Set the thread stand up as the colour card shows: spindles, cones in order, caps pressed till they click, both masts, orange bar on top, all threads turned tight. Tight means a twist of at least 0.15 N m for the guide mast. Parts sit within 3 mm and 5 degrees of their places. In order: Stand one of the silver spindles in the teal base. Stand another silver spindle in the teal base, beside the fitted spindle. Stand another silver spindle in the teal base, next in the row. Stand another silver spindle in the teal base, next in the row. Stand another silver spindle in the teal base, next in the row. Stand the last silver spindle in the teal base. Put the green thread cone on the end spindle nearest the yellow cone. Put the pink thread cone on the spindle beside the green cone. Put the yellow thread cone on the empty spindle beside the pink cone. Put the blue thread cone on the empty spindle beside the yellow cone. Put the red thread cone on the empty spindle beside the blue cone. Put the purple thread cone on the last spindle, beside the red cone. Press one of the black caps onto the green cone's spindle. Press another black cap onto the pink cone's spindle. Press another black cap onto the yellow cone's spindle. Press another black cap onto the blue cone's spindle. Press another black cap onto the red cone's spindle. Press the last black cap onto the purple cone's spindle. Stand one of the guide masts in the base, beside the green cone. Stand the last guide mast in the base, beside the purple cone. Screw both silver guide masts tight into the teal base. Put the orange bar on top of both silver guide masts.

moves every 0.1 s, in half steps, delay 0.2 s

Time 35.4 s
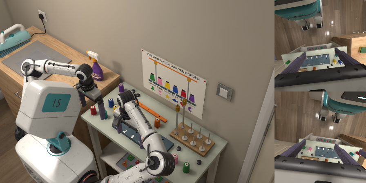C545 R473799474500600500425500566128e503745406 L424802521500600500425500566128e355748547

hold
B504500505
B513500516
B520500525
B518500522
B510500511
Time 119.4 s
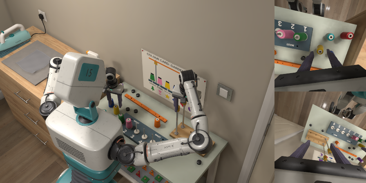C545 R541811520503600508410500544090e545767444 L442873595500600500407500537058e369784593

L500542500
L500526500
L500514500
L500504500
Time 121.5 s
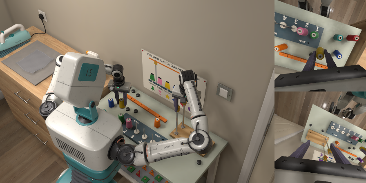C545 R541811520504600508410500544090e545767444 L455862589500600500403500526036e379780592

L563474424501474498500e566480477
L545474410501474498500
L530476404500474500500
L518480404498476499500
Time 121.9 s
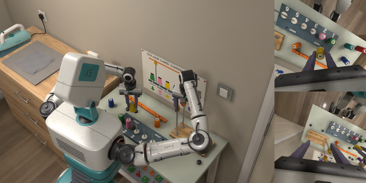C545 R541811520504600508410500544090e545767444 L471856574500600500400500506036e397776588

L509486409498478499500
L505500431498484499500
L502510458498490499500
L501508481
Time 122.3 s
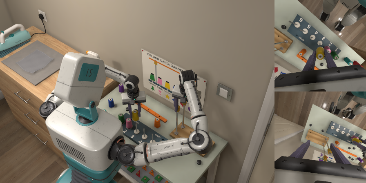C545 R541811520504600508410500544090e545767444 L474853554500600500401500489036e406771583

Le503494497
hold
hold
L499502502
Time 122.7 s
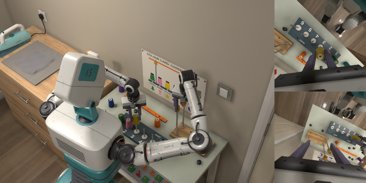C545 R541810520503600508410500544090e545767444 L475854550500600500401500486036e408771582

hold
L500500500
hold
L500500500
L500508500
L498516499
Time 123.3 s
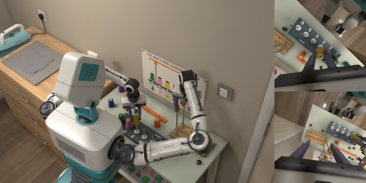C545 R541811520503600508410500544090e545767444 L475854550500600500401500486036e408771582

L498524499
L500530500
L501544498
L500556500
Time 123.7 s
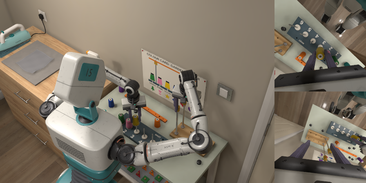C545 R541811520503600508410500544090e545767444 L474857550500600500401500486036e408772582

L500560500
L500556500
L500542500e507516499
L500524500
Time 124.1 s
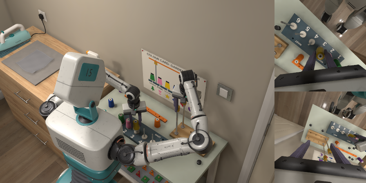C545 R541811520503600508410500544090e545767444 L474869550500600500401500486036e410779582

L500510500
hold
hold
L500502500500500500513
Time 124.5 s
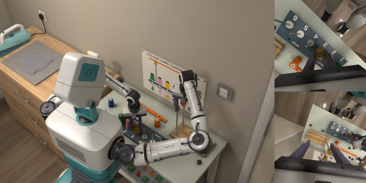C545 R541811520503600508410500544090e545767444 L474875550500600500401500486036e412781582

hold
hold
hold
L500496500
L500480500
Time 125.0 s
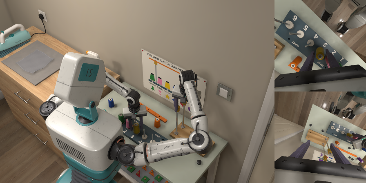C545 R541811520503600508410500544090e545767444 L474876550500600500401500486049e412782582

L500460500
L500438500
L497428503
L488438519
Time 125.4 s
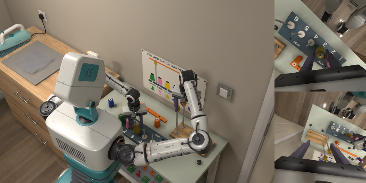C545 R541811520503600508410500544090e545767444 L474871550500600500401500486049e411779582

L476458538500500500509
L459482559e443486522
L447496578e431494526
L443504587e425504525
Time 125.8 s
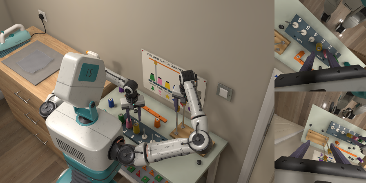C545 R541811520503600508410500544090e545767444 L472858554500600500401500486049e404773584

R500500500 L441508586
L441508586
L441510586
L441510586
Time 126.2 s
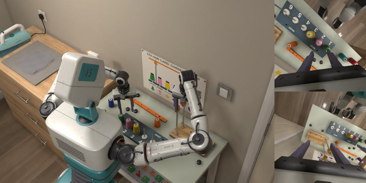C545 R541811520503600508410500544090e545767444 L459858572501600499401501486058e388774590

L441508586e442508504
L441510586e448502500
L444512585502500501500e452510500
L446524579e461520501
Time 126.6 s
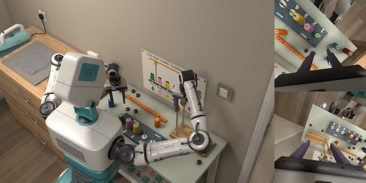C545 R541810520503600508410500544090e545767444 L446860591501600499401500486058e372777592

L452536569
L469540544
L487536521502500501500
L497522507
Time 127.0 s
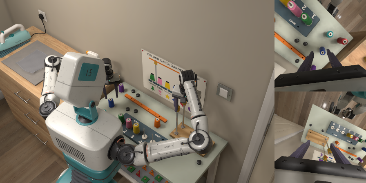C545 R541810520503600508410500544090e545767444 L434865609500600499401500486058e363781592

hold
hold
hold
hold
